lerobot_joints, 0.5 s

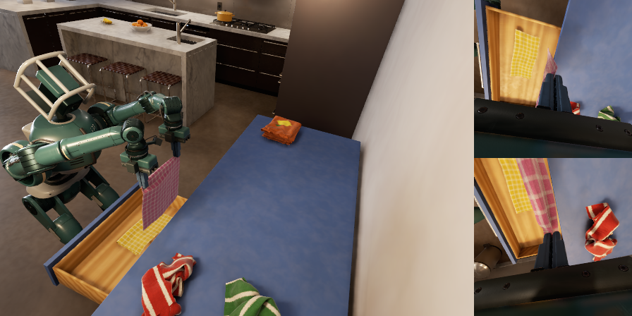R joints 126 18 -106 54 -62 103 -55, 553 -154 1101, 6 1 -100, 100 0 6, 2. L joints 121 3 -96 42 -69 107 131, 553 59 1101, 6 1 -100, 100 1 6, 2. Torso joints 266. Base. Camera 1068 -748 1761, -25 78 -57, 92 37 10
{"right_j1.pos": 125.9, "right_j2.pos": 17.8, "right_j3.pos": -106.4, "right_j4.pos": 53.5, "right_j5.pos": -61.6, "right_j6.pos": 103.4, "right_j7.pos": -55.5, "right_grip.pos": 2, "left_j1.pos": 120.8, "left_j2.pos": 3.4, "left_j3.pos": -96.0, "left_j4.pos": 42.1, "left_j5.pos": -68.7, "left_j6.pos": 107.5, "left_j7.pos": 130.9, "left_grip.pos": 2, "t1.pos": 266.0, "forward.pos": 0.0, "left.pos": 0.0, "turn_left.pos": 0.0}

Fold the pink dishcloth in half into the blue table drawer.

{"right_j1.pos": 123.2, "right_j2.pos": 22.7, "right_j3.pos": -107.0, "right_j4.pos": 64.6, "right_j5.pos": -63.2, "right_j6.pos": 97.2, "right_j7.pos": -50.6, "right_grip.pos": 0, "left_j1.pos": 117.5, "left_j2.pos": 8.9, "left_j3.pos": -96.6, "left_j4.pos": 55.2, "left_j5.pos": -69.4, "left_j6.pos": 101.5, "left_j7.pos": 137.4, "left_grip.pos": 0, "t1.pos": 265.9, "forward.pos": 0.1, "left.pos": 0.1, "turn_left.pos": 0.0}
